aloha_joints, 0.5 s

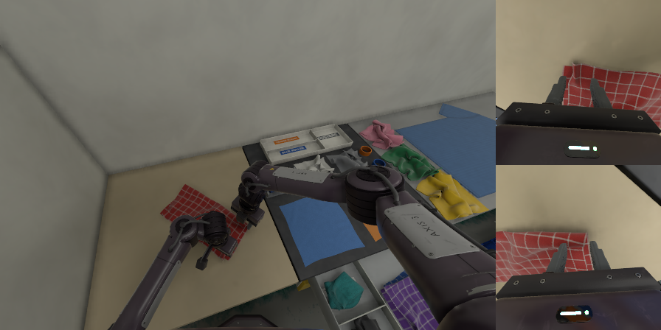R joints 67 6 -105 60 -57 -7 -1, 489 14 851, 1 13 -99, -58 -81 -11, 39. L joints -1 7 -19 94 -58 -84 48, 389 90 852, 7 0 -100, 49 87 3, 42. Torso joints 882. Base. Head 0 49. Camera 134 0 1591, 66 0 -75, 0 -100 0
[-0.018, 0.121, -0.327, 1.640, -1.011, -1.467, 0.834, 0.38, 1.175, 0.103, -1.841, 1.041, -0.998, -0.123, -0.022, 0.36, 0.882, 0.000, 0.000, 0.000, 0.001, 0.849]

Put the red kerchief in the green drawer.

[-0.006, 0.138, -0.398, 1.616, -0.964, -1.444, 0.857, 0.38, 1.181, -0.015, -1.899, 0.874, -1.061, -0.056, -0.129, 0.36, 0.882, 0.000, 0.000, 0.000, 0.001, 0.849]
